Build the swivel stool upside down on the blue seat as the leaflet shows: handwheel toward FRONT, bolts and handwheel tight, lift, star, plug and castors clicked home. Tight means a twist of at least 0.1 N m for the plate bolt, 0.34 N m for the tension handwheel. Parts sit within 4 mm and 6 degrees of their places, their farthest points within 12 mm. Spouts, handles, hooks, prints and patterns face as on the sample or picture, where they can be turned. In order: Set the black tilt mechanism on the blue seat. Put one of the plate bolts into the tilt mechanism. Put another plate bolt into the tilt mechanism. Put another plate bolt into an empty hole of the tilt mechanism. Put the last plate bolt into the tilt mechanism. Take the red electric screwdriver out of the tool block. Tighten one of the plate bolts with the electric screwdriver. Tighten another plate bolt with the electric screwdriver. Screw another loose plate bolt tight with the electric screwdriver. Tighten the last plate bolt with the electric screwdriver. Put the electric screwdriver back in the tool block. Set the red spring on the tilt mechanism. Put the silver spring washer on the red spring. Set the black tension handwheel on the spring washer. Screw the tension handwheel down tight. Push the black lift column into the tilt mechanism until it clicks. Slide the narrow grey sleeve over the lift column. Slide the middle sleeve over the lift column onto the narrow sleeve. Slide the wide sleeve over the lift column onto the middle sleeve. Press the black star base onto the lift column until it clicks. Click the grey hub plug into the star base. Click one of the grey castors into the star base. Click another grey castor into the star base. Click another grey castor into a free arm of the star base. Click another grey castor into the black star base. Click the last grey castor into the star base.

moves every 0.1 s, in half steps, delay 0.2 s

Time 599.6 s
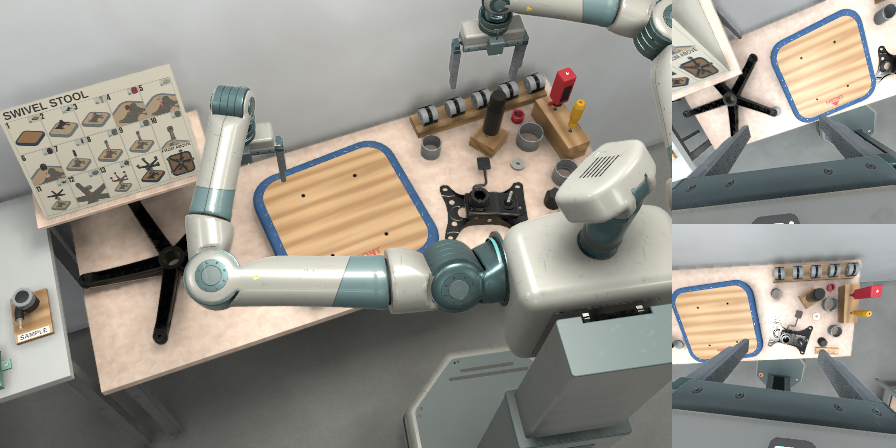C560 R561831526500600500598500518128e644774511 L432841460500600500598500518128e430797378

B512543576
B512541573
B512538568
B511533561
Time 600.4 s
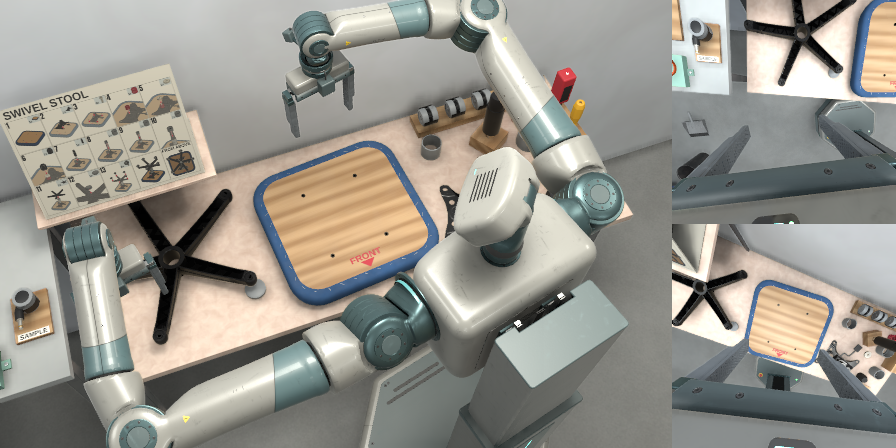C560 R473831497501600500583499555128e558774517 L380841386500600500583500556128e411797312

hold
hold
hold
hold
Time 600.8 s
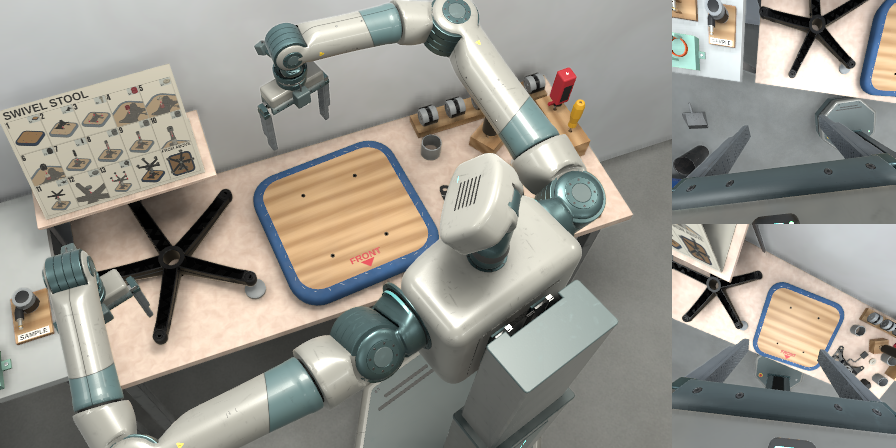C560 R469831495500600500582500557128e551774517 L378841382500600500582500557128e411796307

hold
hold
hold
hold
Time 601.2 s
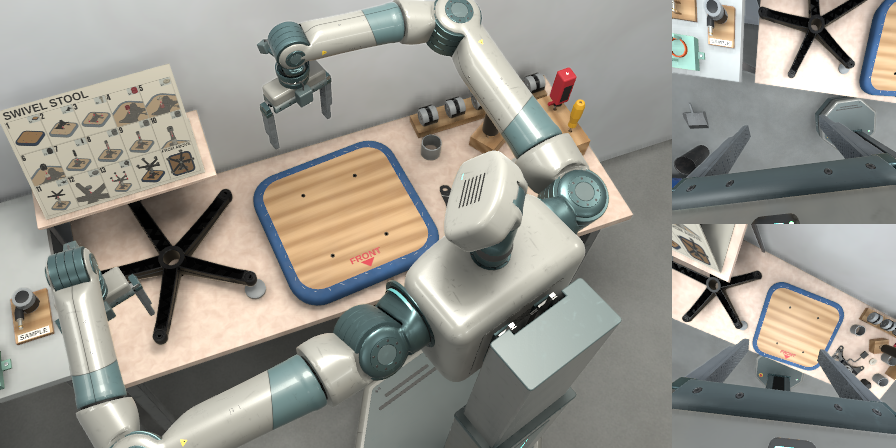C560 R468831495500600500582500557128e551774516 L378841382500600500582500557128e411797307

R508500501 L506498503
R514506500500502500500 L505506509
R524514499500504500500 L501520520
R548532503500506500500 L500542542
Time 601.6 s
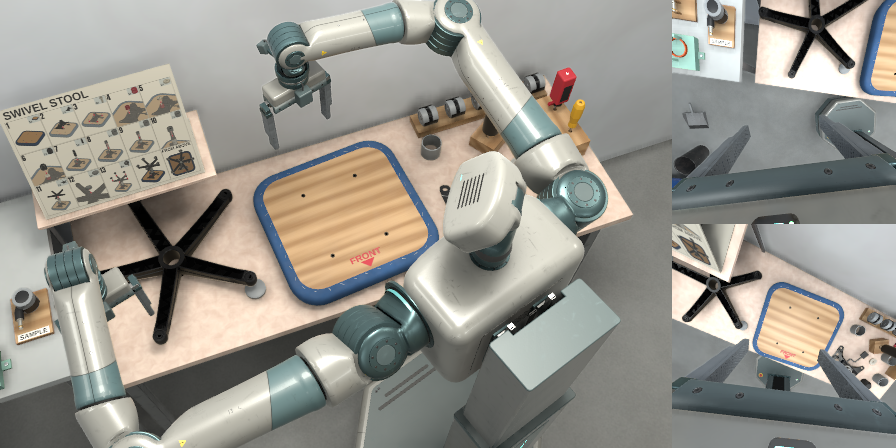C560 R469831495500600500582500557128e551774517 L379841383500600500582500557128e411796307

R572548506500510500500 L501562565
R596564510500514500500 L502578583
R609574512500516500500 L503588593
R616578511500516500500 L502592597e468488584
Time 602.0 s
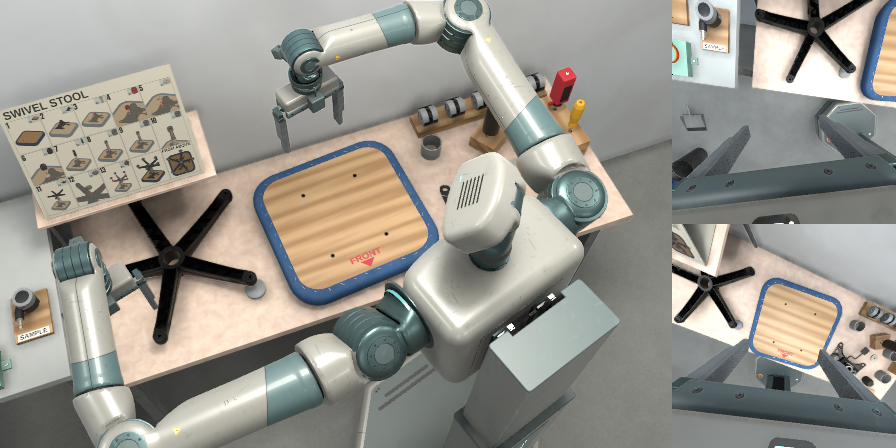C560 R479838496500600500585500552128e560778522 L378851392500600499582500557128e408792313

R616582509498516500460 L502596597502498500494e469494590
R616580507498516500460 L500598597e467510600
R616582507498518500460 L500596597e471512603
R618580509500518500482 L500596599
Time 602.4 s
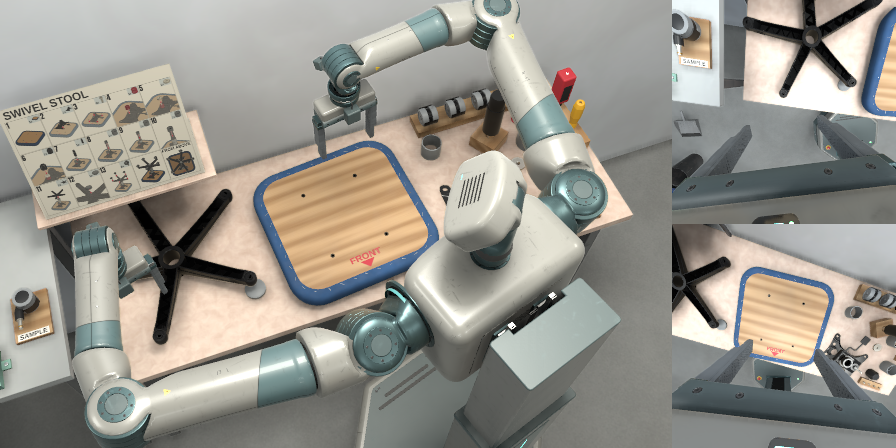C560 R499853498500600500590500544088e578786530 L378868409501600499582500558122e402790329

R618582509500518500500 L502596599
R618580509500516498500e603546513 L500594599
R616580509498516498500e604544507 L500594599
R616580509498516500500e607546499 L498596599
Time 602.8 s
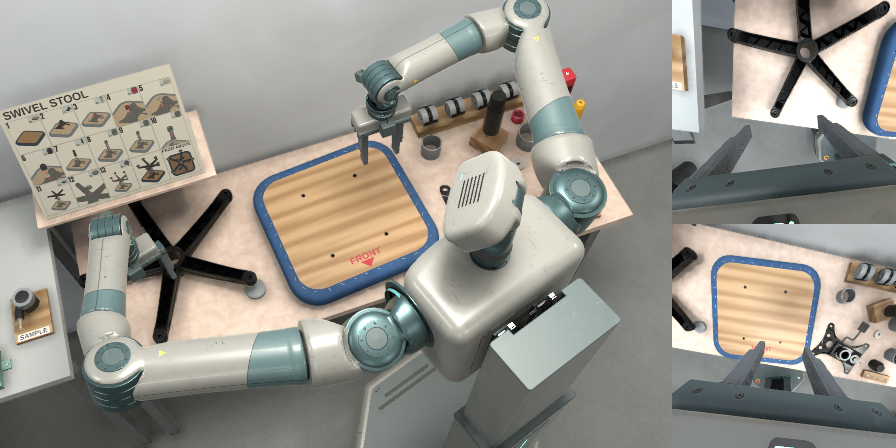C560 R519867500499600501594500534070e597795534 L377885426501600499582500558122e398793347

R616580509498518500500e616550497 L500596599
R618580509500518500500 L500594599502500502500
R618580509500518500500 L500594599
R616582509500516500500 L500596599
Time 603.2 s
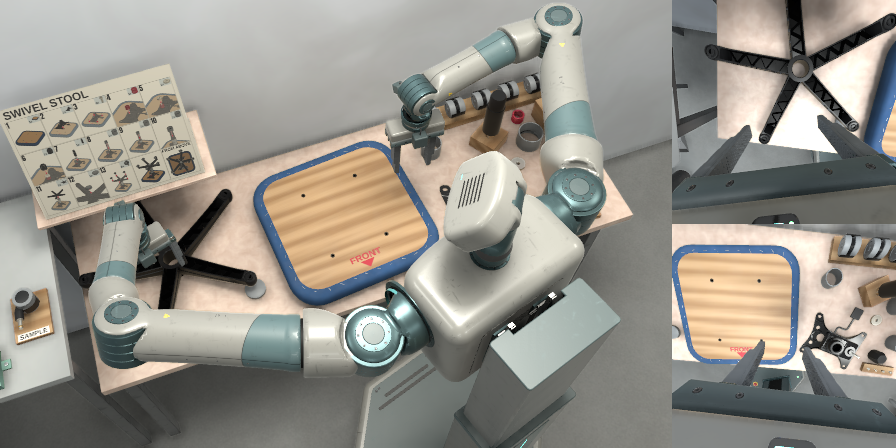C560 R539881502500600500597500524070e617803533 L377902443501600499582500558122e398800368

R616582509500516500500 L498594595
R614580508500516500500 L498584583
R616580509500516498500e611526458 L499572564
R612580508500516498500 L500550542e526546560
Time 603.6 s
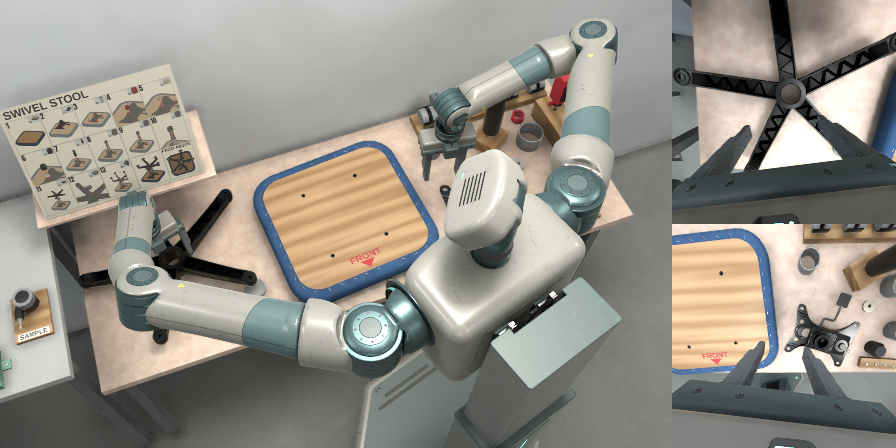C560 R559896504499600500599501514070e639811528 L377919460501600499582500558122e402812388

R608578508500516500500 L499532522e518526541
R590570505500514500500 Le511510522
R572558504500512500500 L500504500
R544542500
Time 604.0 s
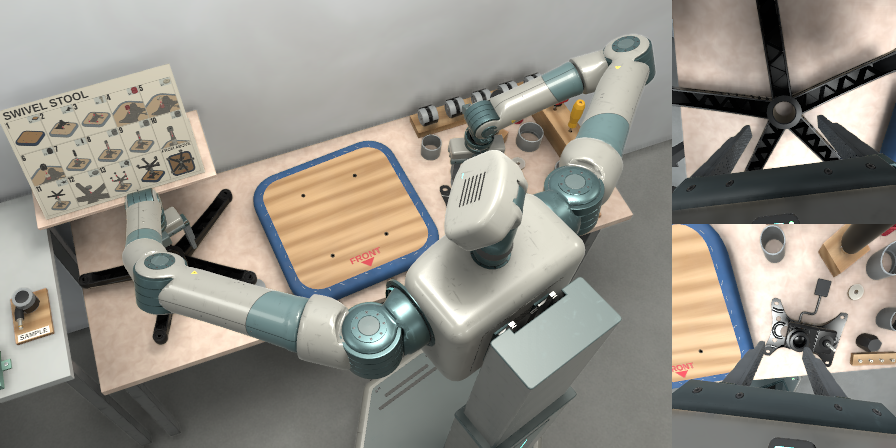C560 R577910506499600500600501504070e657814519 L376926465500600499582500558122e405817396

R524526501
R508512499
hold
hold
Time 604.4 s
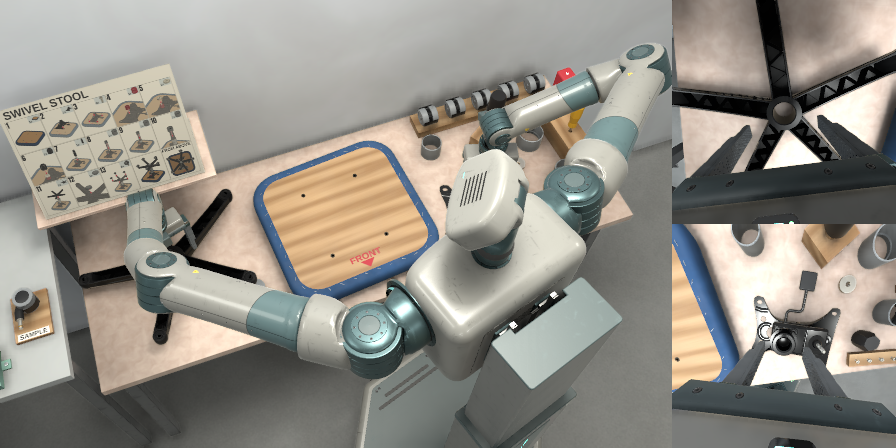C560 R583916506500600499600500502070e661816516 L376926466500600500582500558122e405817396

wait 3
R500496498 L501496496
R501496496 L503496494
hold
hold
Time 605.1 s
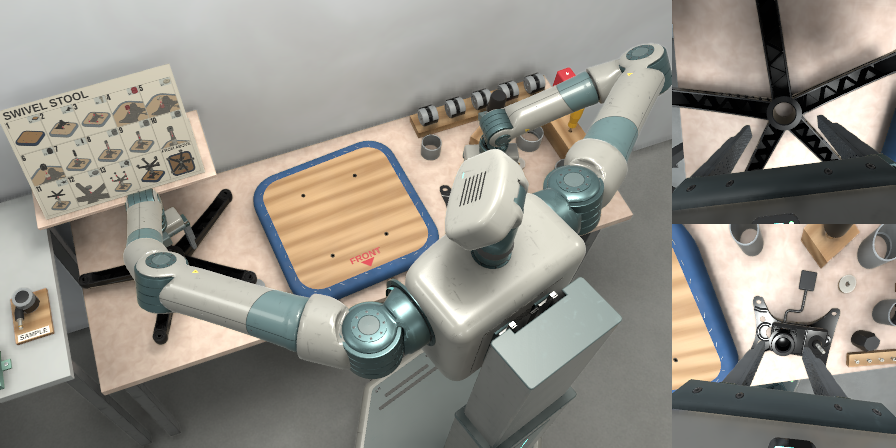C560 R583916506500600500600500502070e661816516 L376926465500600500582500558122e405817396

hold
L500498498
R500500500
R500502500
R498508500502500500500
R498522498
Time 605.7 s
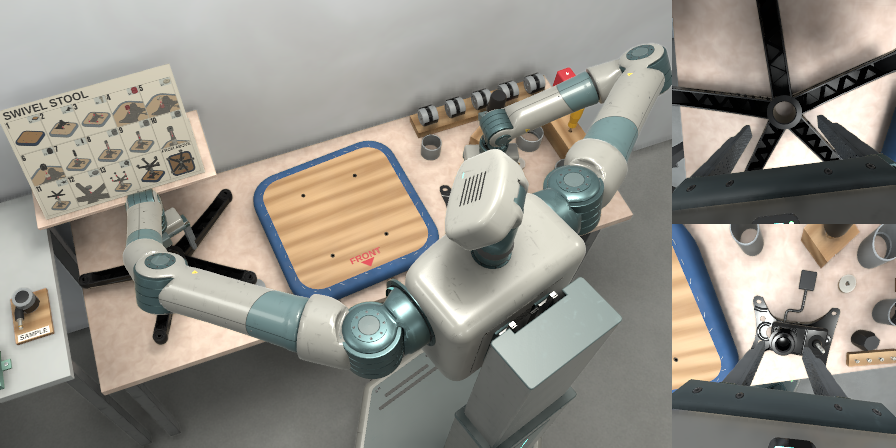C560 R583916506500600500600500502070e661816516 L377926465500600500582500558122e405817396

R498538498
R498548498
R498548500
R500536498
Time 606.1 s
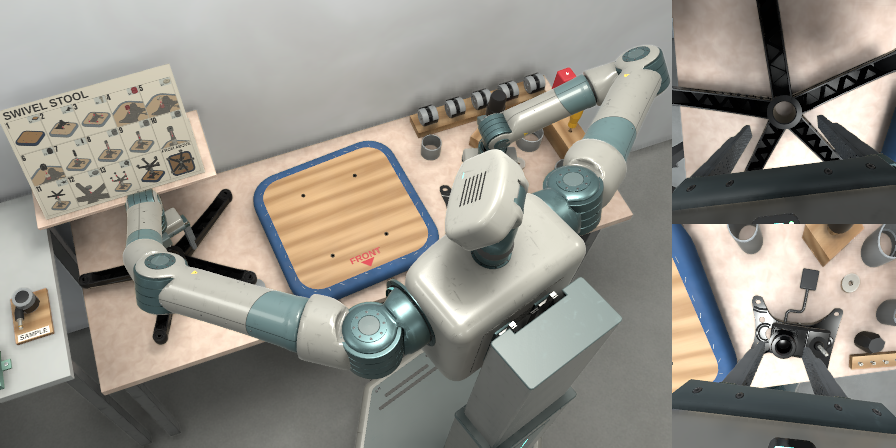C560 R582922506500600500600500502070e659818517 L377926465500600500582500558122e405817396

R500522498
R500510498
hold
hold
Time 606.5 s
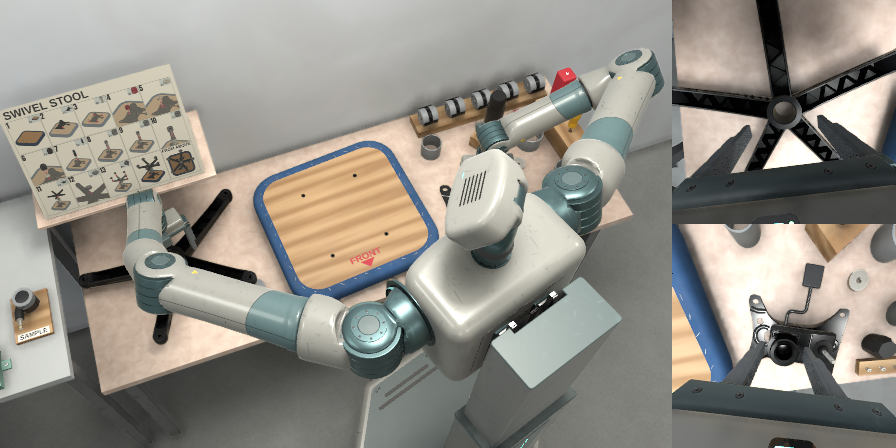C560 R582927506500600500600500502070e658821518 L377926465500600500582500558122e405817396

hold
R500498498500500498460
R500498498500500498460
R500498498500500500460
R500498500500500500490
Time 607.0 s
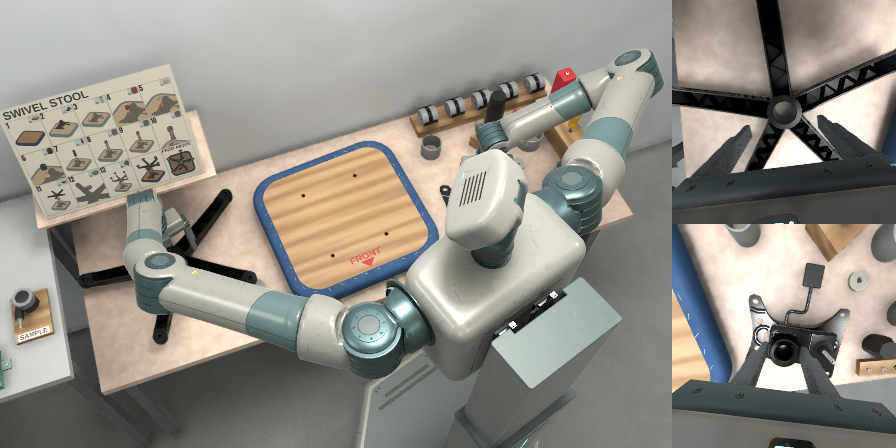C560 R582927506500600500600500502050e657821518 L377926465500600500582500558122e405817396

R500498500500500500490
R500498500500500500490
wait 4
R500496498
R502492498
R502484498
R500474498
R500458498502504500500
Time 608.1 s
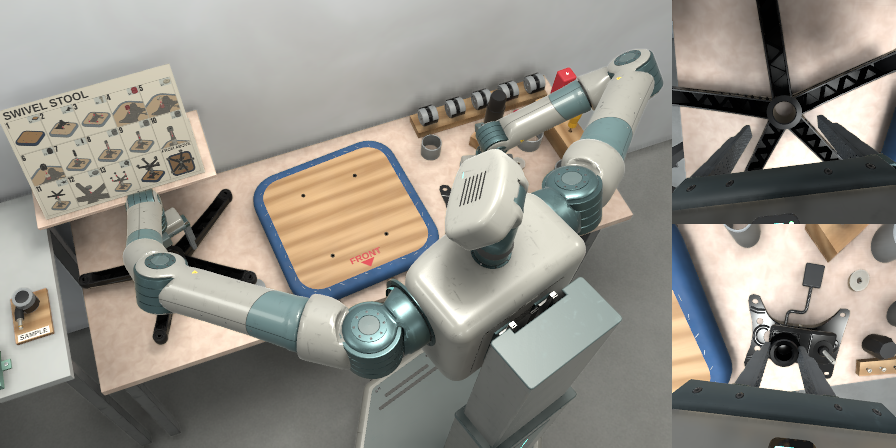C560 R582927506500600500600500502050e658821518 L377926465500600500582500558122e405817396

R501442496502508498500
R498414498500514498500
R494398497500520498500
R478392499500528498500
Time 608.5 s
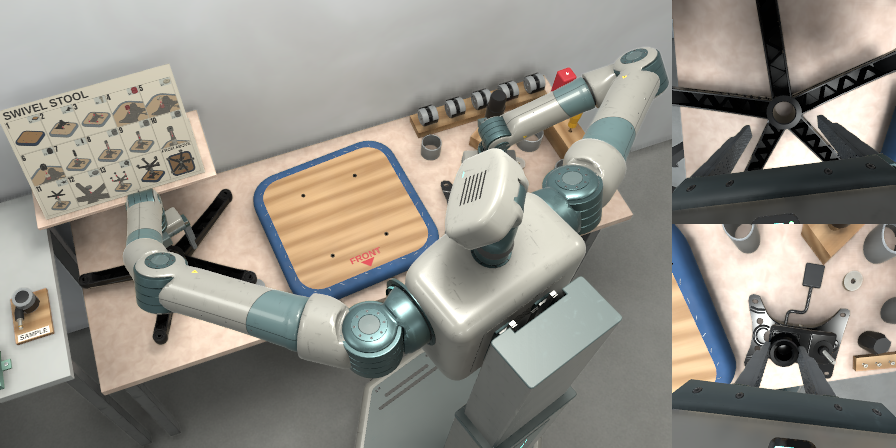C560 R582919506499600500600501497050e660818516 L377926465500600500582500558122e405817395

R460400496502534498500
R428420496502536498500e431480545
R401442498502538498500e399490558
R379464497500536500500e372502562
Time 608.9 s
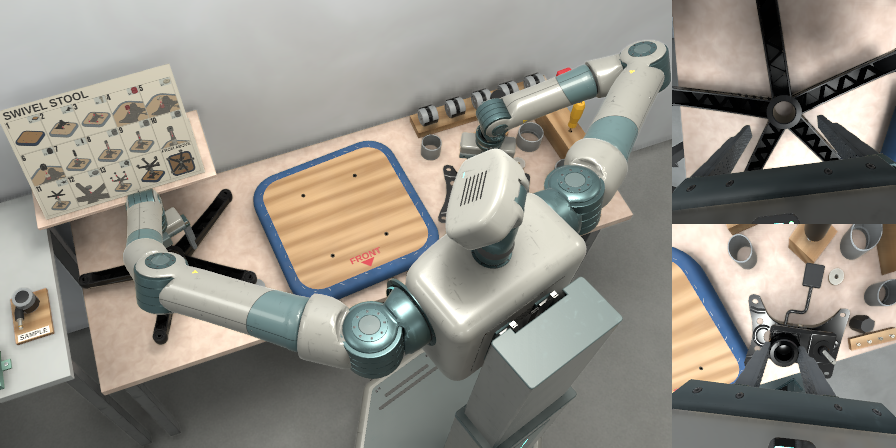C560 R577903506500600500598500478050e657813519 L377926465500600500582500558122e405817395

R369478497500536500500e356508558
R365486495500536498500e351516551
R363488494502538498500e346514542
R364490492502538500500e348514530
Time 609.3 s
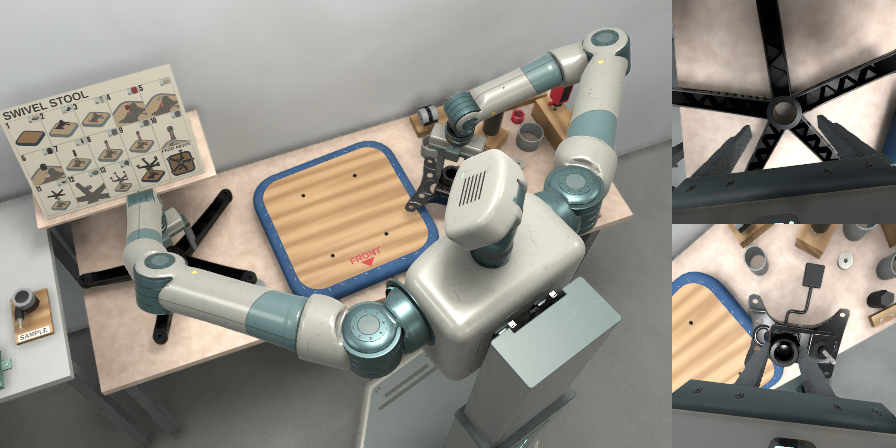C560 R555899506500600500590500457050e635814529 L377926465500600500582500558122e405817395

R363492494502538500500e353512521
R365492495500536500500e357512512
R365492495498536498500e358512504
R365490495500536500500e361510496
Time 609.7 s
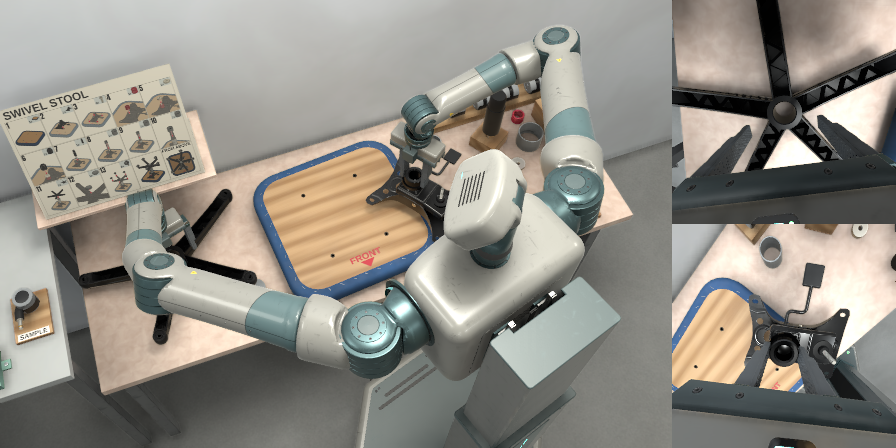C560 R531899505500600501577500437050e610817533 L376926465500600500582500558122e405817395

R365492495500538500500e364510488
R367494495500538500500e365512480
R371502495500538500500e374512476
R389516498500534500500e389520472
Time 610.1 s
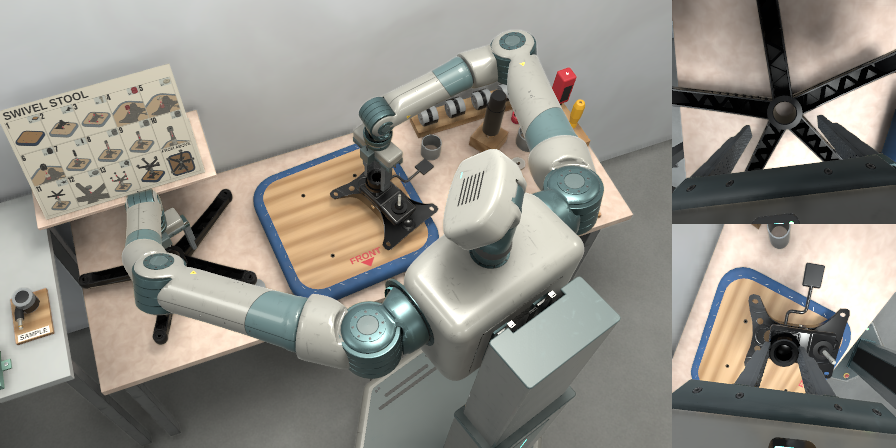C560 R507900505500600500561500421050e586820532 L376926465500600500582500558122e405817395

R409530499500532500500e409528471
R439540499500526500500e437534475
R466542499498520500500e460532480
R490530499e478526487
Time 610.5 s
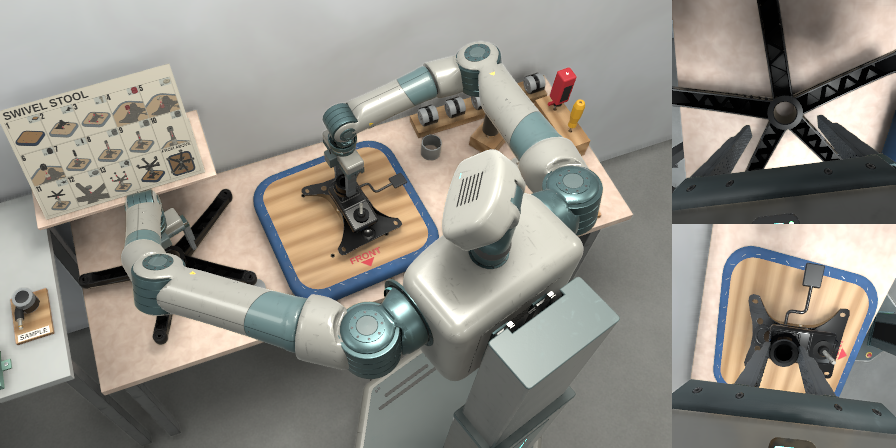C560 R489905504500600501544501410050e570824527 L376926465500600500582500558122e405817395

R500516500e489516492
Re494504497
hold
hold
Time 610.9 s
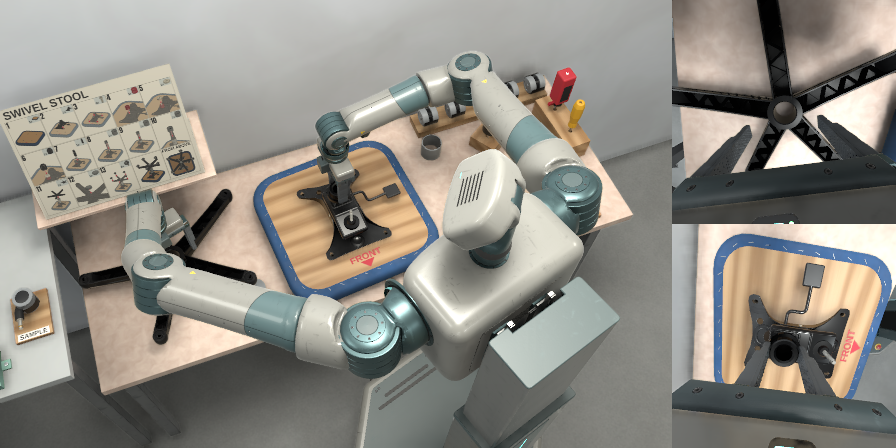C560 R487911504500600501539500408050e568828525 L376926465500600500582500558122e405817395

hold
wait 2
R508490499
hold
R506490499496502497500
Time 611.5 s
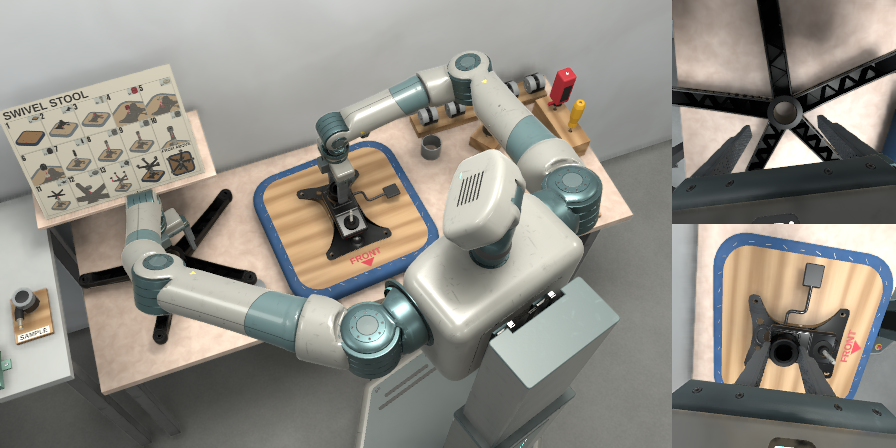C560 R487911504500600501539500408050e568827526 L376926465500600500582500558122e405817395

hold
hold
hold
hold
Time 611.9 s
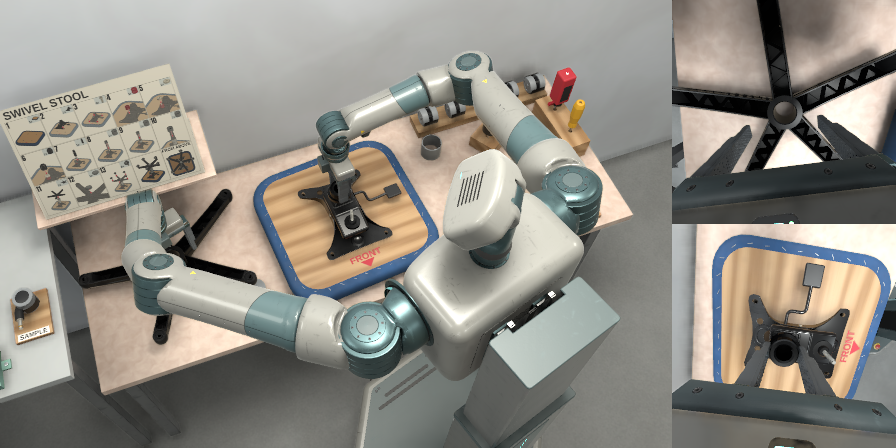C560 R488911504501600500539499408050e568827526 L376926465500600500582500558122e405817395

R504490499498498500500
R505492497
hold
R503496494500500500500
R503498496
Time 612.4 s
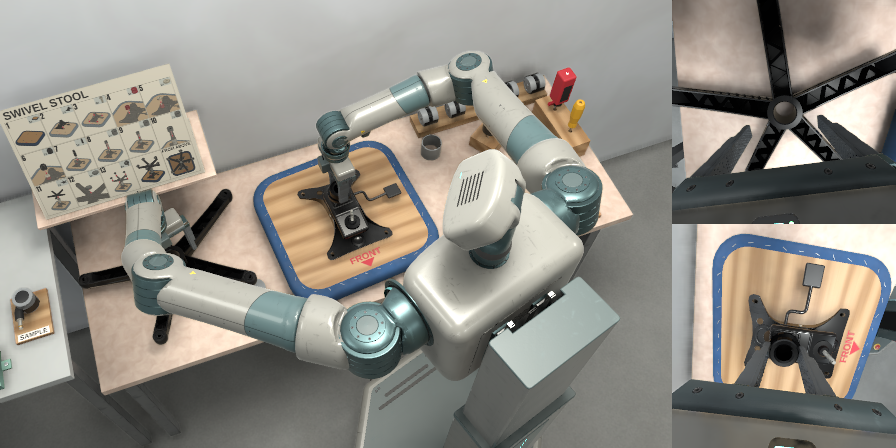C560 R488911504501600500539500408050e569827526 L376926465500600500582500558122e405817395

R503500496
R504500499
R504498499498500500500
hold
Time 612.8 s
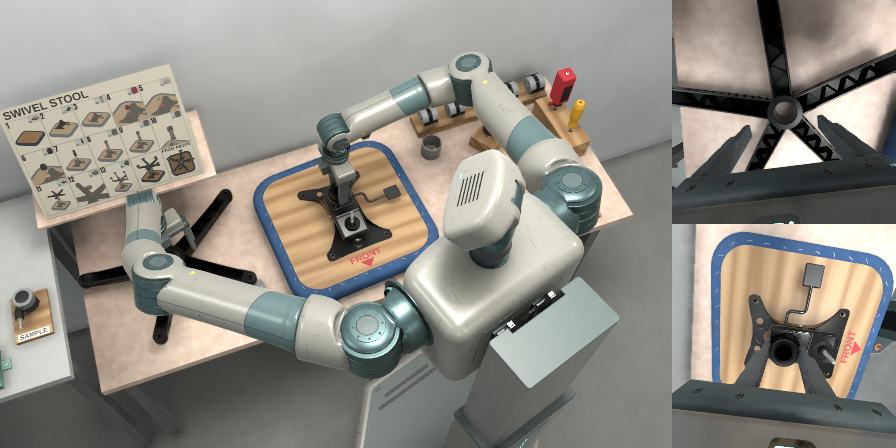C560 R488912504500600500539500408050e568828526 L376926465500600500582500558122e405817395

hold
R502492498
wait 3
R502498498500500500520
hold
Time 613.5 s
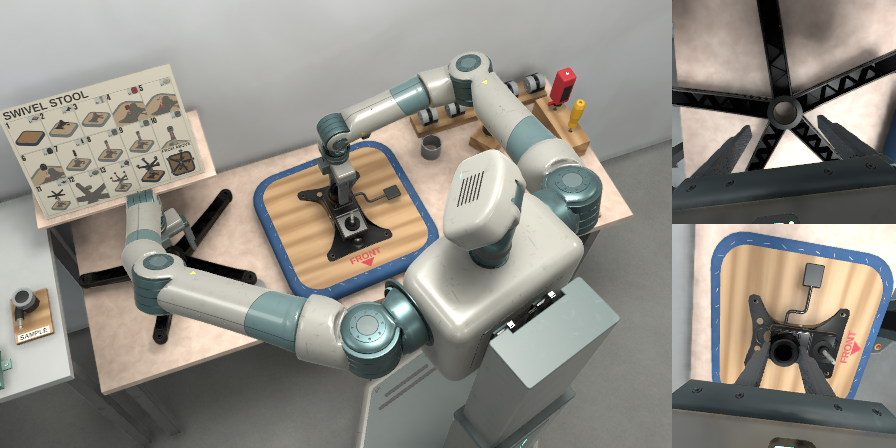C560 R488912504500600500539500408050e568828526 L376926465500600500582500558122e405817395

hold
hold
R504500501
R504496501
